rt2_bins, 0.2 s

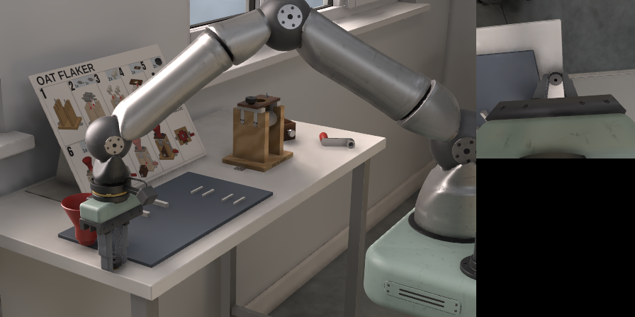R 512 404 16, 0 0 -100, 0 100 0, 27. Camera -352 1343 647, 51 -79 -33, -84 -55 1

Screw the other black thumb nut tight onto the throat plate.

0 128 128 128 128 128 128 205
